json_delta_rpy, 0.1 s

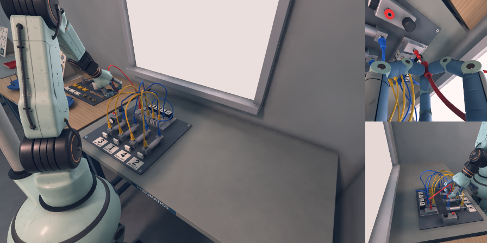R 438 308 201, 56 0 -83, 83 10 55, 8, tips 0 -11 131, 12 5 133, -12 5 132. Base. Camera -125 -522 693, 65 46 -60, 57 -82 -1

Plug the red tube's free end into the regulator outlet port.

{"arm": {"position": {"x": -6.7, "y": 3.5, "z": -15.4}, "rotation": {"roll": 1.3, "pitch": 1.2, "yaw": -2.6}, "grip": 0.00, "middle": {"middle_x": 0.0, "middle_y": 1.0, "middle_z": -1.0}}}
